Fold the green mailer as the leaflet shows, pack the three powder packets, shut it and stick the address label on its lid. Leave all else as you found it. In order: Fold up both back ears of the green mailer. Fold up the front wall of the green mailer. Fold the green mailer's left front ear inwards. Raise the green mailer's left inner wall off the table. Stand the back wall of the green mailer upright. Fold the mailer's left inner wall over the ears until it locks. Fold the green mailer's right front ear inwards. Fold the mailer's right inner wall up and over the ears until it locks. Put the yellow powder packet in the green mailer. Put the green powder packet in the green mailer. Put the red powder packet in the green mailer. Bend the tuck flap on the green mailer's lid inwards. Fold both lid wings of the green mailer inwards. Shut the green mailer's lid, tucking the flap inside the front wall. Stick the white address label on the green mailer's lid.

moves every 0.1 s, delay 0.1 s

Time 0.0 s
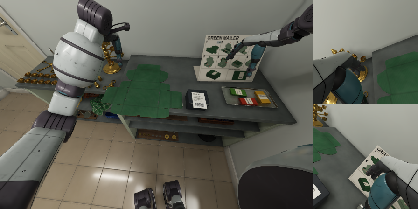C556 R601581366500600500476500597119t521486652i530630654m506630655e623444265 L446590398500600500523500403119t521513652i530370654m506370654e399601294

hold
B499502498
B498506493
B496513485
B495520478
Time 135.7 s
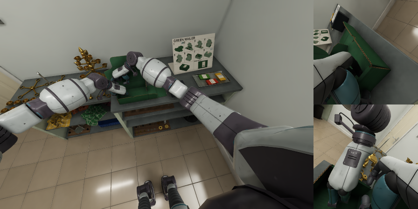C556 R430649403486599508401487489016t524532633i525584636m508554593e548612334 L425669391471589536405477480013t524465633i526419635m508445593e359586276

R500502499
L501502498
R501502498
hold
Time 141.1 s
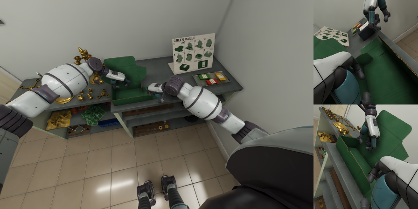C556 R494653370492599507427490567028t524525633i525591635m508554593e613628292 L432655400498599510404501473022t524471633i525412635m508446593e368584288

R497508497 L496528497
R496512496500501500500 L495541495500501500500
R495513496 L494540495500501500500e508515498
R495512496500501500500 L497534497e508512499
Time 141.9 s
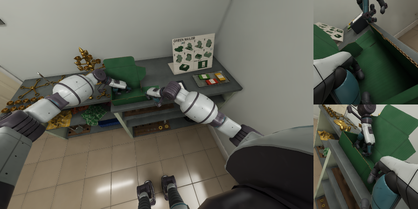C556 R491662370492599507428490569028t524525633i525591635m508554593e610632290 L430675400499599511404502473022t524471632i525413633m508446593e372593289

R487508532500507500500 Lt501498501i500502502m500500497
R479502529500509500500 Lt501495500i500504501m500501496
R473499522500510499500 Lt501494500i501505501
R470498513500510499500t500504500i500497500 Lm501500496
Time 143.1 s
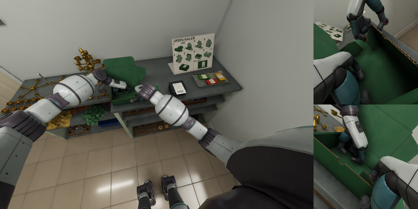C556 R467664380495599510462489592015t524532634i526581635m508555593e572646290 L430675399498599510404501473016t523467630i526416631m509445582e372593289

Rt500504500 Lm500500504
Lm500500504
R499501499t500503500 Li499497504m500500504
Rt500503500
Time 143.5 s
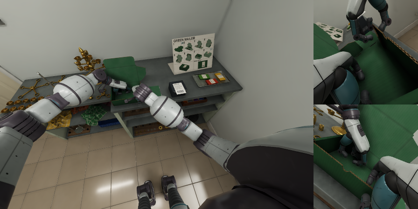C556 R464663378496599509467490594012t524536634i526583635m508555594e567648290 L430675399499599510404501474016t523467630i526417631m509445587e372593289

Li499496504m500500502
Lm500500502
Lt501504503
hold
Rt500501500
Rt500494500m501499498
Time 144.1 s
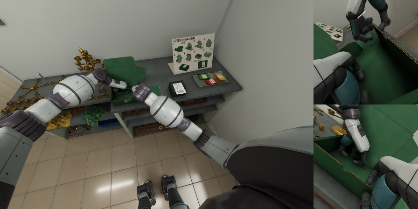C556 R464663378496599509467490594010t524539634i526583635m508555594e567647290 L430675399499599510404501474016t523467630i526417631m509446591e372593289

hold
Rm501498498 Lm500500501
Rm500498498
hold
R498502499m500498497
hold
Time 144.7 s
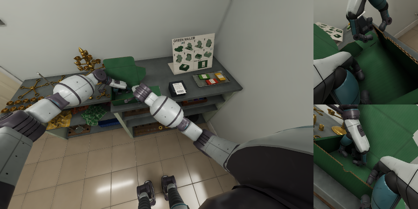C556 R464663378496599509467490594015t524533634i526583635m508555594e567647290 L430675399499599510404501474016t523467630i526417631m509446592e372593288

R498495498m500497497
R499484496
R500473495
R503467497500499500500m500501501
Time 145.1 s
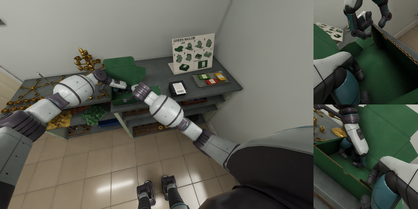C556 R464658376496599510467490594015t524533634i526584635m508553591e567647290 L430675399499599510404501474016t523467630i526416631m509446592e372593289

R507469502500496500500e508492514
R514479508501492500500
R521490514501488500500m500501501
R526499519500485501500
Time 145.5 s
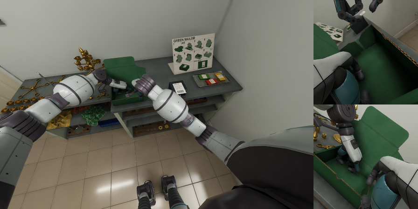C556 R468646377495599511459488591015t524533634i526583635m508554592e571644295 L430675400499599510404501474016t523467630i526416631m509446592e372593289

R528504523500483501500
R530508526500482501500
R529510529500482501500
R527509532500483501500
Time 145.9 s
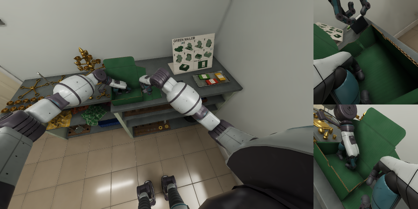C556 R481647386492599511438487577015t524533634i526583635m508554593e587638299 L430675399499599510404501474016t523467630i526416631m509446592e372593289

R526510536500484501500
R526512538499484501500
R526516535499486501500
R526522528499490501500
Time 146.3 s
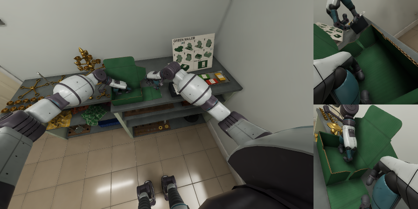C556 R492651400490599509421487560015t524533634i526583635m508554593e599628306 L430675399499599510404501474016t523467630i526416631m509446592e372593289

R527529519499494501500
R527534511
R526534506500501500500
R521529503
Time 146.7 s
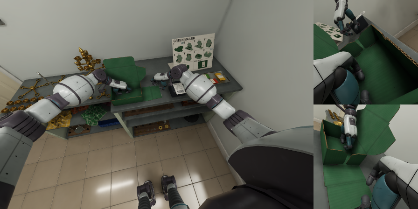C556 R504663407488599507417486554015t524533634i526583635m508554593e604624306 L430675399499599510404501474016t523467630i526416631m509446592e372593289

R513519503
R505511502500501499500
hold
hold
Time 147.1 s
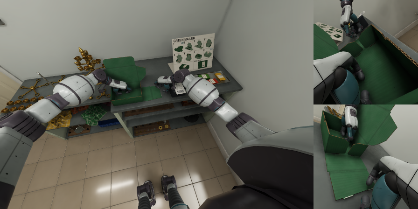C556 R509669407488599508418486555015t524533634i526583635m508554593e607625303 L430675399499599510404501474016t523467630i526416631m509446592e372593289

hold
R499502502
hold
R498503503
R498504504
hold
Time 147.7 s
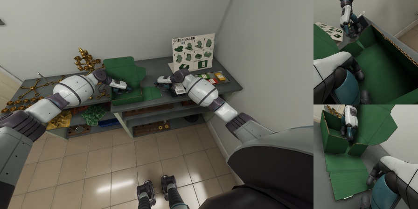C556 R508670408489599508418486555015t524533634i526583635m508554593e607626303 L430675399499599510404501474016t523467630i526416631m509446592e372593289

hold
R499503501
R495510500
R490517499
R489515499
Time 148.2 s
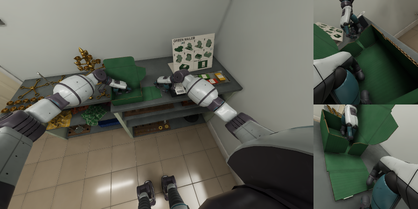C556 R508671408489599508418486555015t524533634i526583635m508554593e606626303 L430675400499599510404501474016t523467630i526416631m509446592e372593289

R490507500
R491505499
R491505499
R492505500
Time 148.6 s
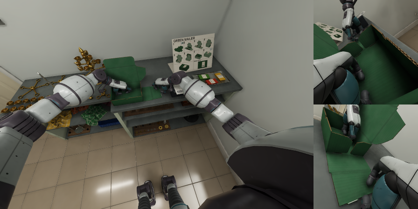C556 R504674407489599508418487555016t522533633i526583635m508554593e603628303 L430675400499599510404501474016t523467630i526417631m509446592e372593289

R494504501
R494502501500501501500t505501500
R494500501
R494496500t506502499
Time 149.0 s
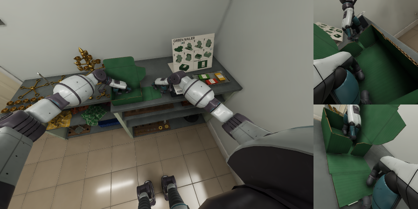C556 R504673407489599508418487555017t521531634i526583635m508554593e603628303 L430675400498599510404501473016t523468630i526417631m509446592e372593289

R494492500
R493485500t507504498
R492481500t508505497
R492486500
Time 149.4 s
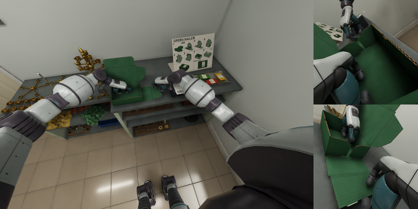C556 R503669406489599508418486555018t521530635i526583635m508554593e603627304 L430675399498599510404501474016t523468630i526417631m509446592e372593288

Rt507505497
Rt506505498
hold
R494501500
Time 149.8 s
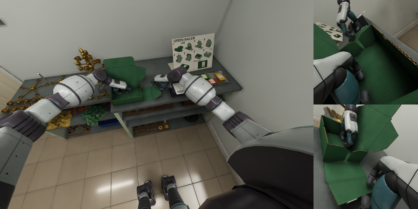C556 R503665407489599508418486555016t524532632i526583635m508554593e604626305 L430675400498599510404501474016t523468630i526417631m509446592e372593289

R489491499
R484479497
R479473496t504503500
R478473496t500500501
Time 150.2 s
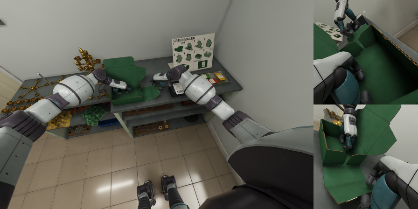C556 R500660406488599508418486555014t528535631i526583635m508554593e603625306 L430675399499599510404501474016t523468630i526417631m509446592e372593289

R475474494501498499500t496498502
R470477491503495498500t496497502
R466481489505493497500t497498501
R463486488507492497500t498499500
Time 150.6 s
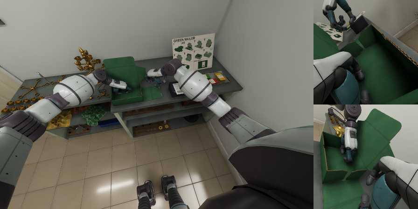C556 R489648402489599510416486552014t526534633i526583635m508554593e598624311 L430675399499599510404501474016t523467630i526416631m509446592e372593289

R461491488508491497500
R460497487507491496500
R461501487507491496500
R462506488507490497500
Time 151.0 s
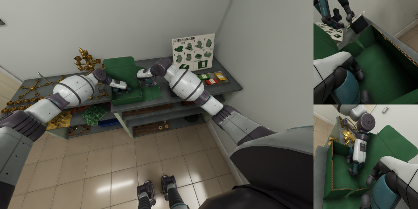C556 R473643397493598520409485540015t524533633i526583635m508554593e590625315 L430675399499599510404501474016t523467630i526417631m509446592e372593289

R464511491507491497500
R469512494506493497500t500498500i500502500
R483502497503498499500
R499488499501503501500t500498500
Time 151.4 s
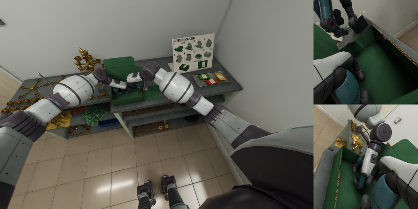C556 R458646392495595530404487526016t524533633i526584635m508554593e581626317 L430675399499599510404501474016t523467630i526417631m509446592e372593289

R508476500500506503500
R510472500499506503500
R511475503
R511480505499499501500
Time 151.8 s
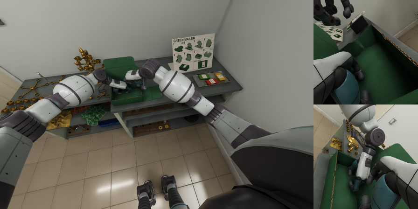C556 R460636391494595531407483532018t524531633i526585635m508554593e582626317 L430675399499599510404501474016t523467630i526417631m509446592e372593289

R512488508499493501500
R513493510499488501500
R515498513499485500500
R516502513499483500500
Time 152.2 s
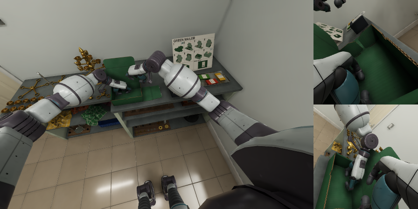C556 R466629393490595530405482524018t524531633i526585635m508554593e588621320 L430675400499599510404501474016t523467630i526417631m509446592e372593289

R518505514499483501500
R519507514498483502500
R522508514498484503500
R525507514499487505500
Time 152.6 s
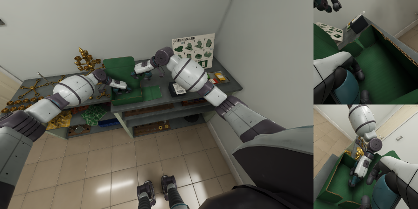C556 R473630397482595526402481499018t524531633i526585635m508554593e594615323 L430675399499599510404501474016t523467630i526417631m509446592e372593289

R529506513499491507500
R532504511498495508500
R536504510497498510500
R537505510497500511500
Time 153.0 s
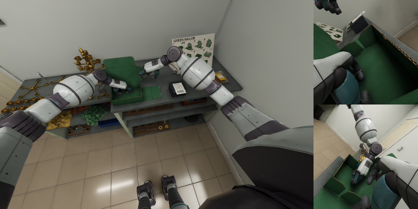C556 R485631401469593521405472485018t524531633i526585635m508554593e601614320 L430675399499599510404501474016t523467630i526417631m509446592e372593289

R533512509497501510500
R527519508498501508500
R518530506498500506500
R512535504499500504500
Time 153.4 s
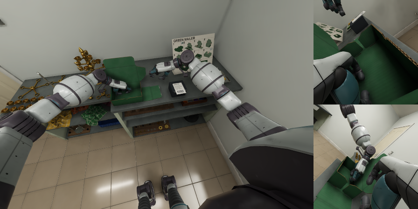C556 R499635404455588518411457486018t524531633i526585635m508554593e607618312 L430675399499599510404501474016t523467630i526417631m509446592e372593289

R507533503499500503500
R505526503
R503516503
hold
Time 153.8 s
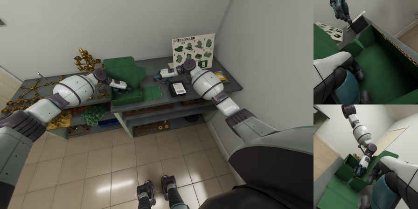C556 R504647405450585517413452487018t524531633i526585635m508554593e606623307 L430675399499599510404501474016t523467630i526417631m509446592e372593289

R499502502500500500500
hold
hold
R499504502498503498500t500502500i500498500
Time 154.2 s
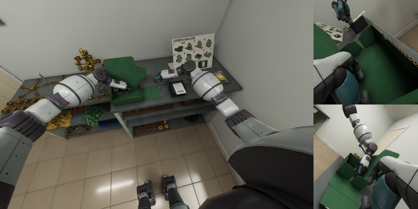C556 R504648405450585517413452487018t524531633i526585635m508554593e606623306 L430675399499599510404501474016t523467630i526417631m509446592e372593289

R500506503496507496500i500498499m500500499
R500507503495511495500t500501500i500499500m500500499
R501508503494514494500t500501500i500498500
R501508503493515493500i500500501m500500501e514492498
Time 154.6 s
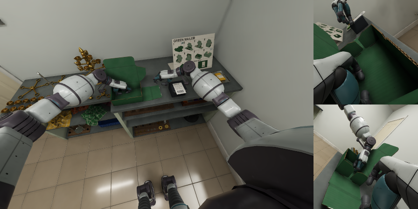C556 R505650405458589518410457500016t524533633i526584635m508554592e608623306 L430675399499599510404501474016t523467630i526417631m509446592e372593289

R501507504492516493500m500500501
R501507504492516493500i500501500
R501508503493515493500
R501508504494515493500t500499500
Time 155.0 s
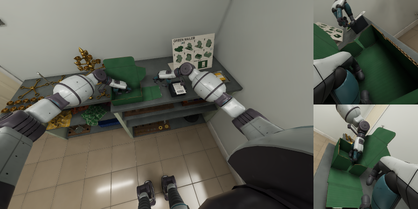C556 R506653406471595515409468526015t524533633i526584636m508554593e613620305 L430675399499599510404501474016t523467630i526417631m509446592e372593289

R501510503494514493500
R500511503494512494500
R500513504494511495500
R499516503495510495500
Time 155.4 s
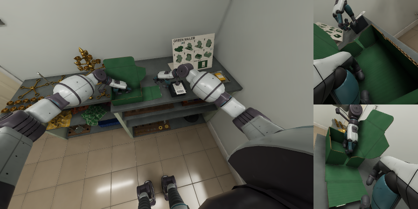C556 R507657407483598511414479546016t524533633i526584635m508554593e613619306 L430675400499599510404501474016t523467630i526417631m509446592e372593289

R500519503497508496500
R499522502498505497500
R499525502
R497526501
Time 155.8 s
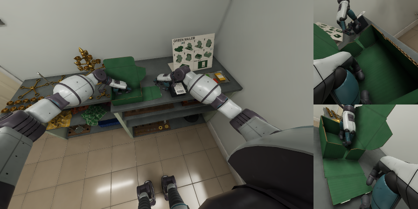C556 R508665407488599508418486556016t524533633i526584635m508554593e611621306 L430675400499599510404501474016t523467630i526417631m509446592e372593289

R496525501
R496520501
R496514501
R494508501
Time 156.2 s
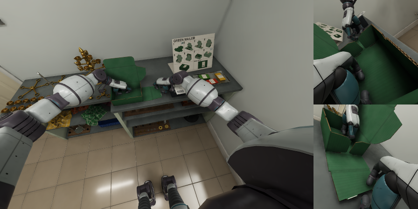C556 R507673407488599508418486555016t524533633i526584635m508554593e608624304 L430675399499599510404501474016t523467630i526417631m509446592e372593289

R492505500
R490505499
R490505499
Rt502500501
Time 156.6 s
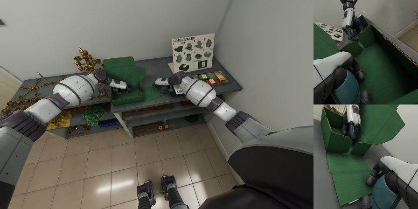C556 R504674407489599508418486556016t522532633i526584635m508554593e606625305 L430675400499599510404501474016t523467630i526417631m509446592e372593289

R494504501
R494503501t504501501
R494500501t505502500
R495497501
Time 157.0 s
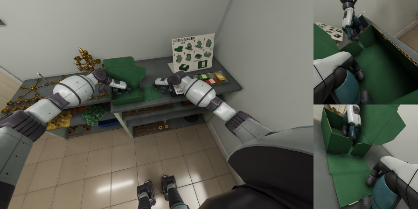C556 R504673406489599508418486555018t521531634i526584635m508554593e606625305 L430675400498599510404501473016t523468630i526417631m509446592e372593289

R495492501t507503499
R495485501t507504498
R493481500t507505498
R491481499
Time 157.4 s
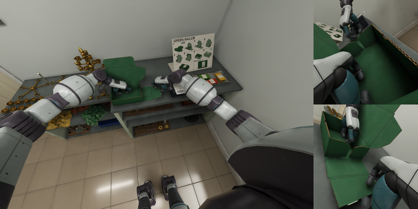C556 R503668406489599508418486555018t523531634i526584635m508554593e607624305 L430675399498599510404501474016t523468630i526417631m509446592e372593289

R490483499t506505498
R490485499
R490485500
R488485499
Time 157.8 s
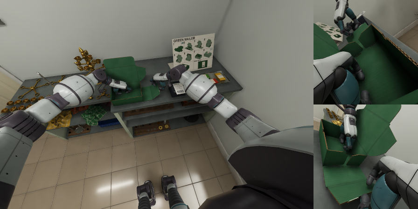C556 R501660406489599508418486555015t527534632i526584635m508554593e607622307 L430675399499599510404501474016t523468630i526417631m509446592e372593289

R485484498t501502500
R484484497
R484486497t500501501
R489492498
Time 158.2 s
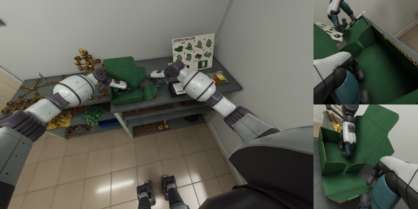C556 R495653404489599508418486555014t527535632i526584635m508554593e605621310 L430675399499599510404501474016t523468630i526417631m509446592e372593289

R495498500t500500501
Rt500499500
Rt499499500
Rt499499500
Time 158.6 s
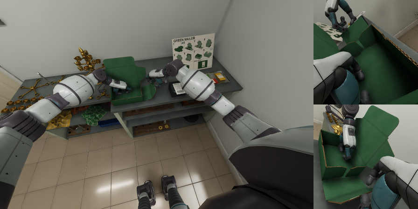C556 R494651403488599508418486555015t525534633i526584635m508554593e603621311 L430675399499599510404501474016t523468630i526417631m509446592e372593289

hold
hold
R488498498501498499500
R477494494503495498500
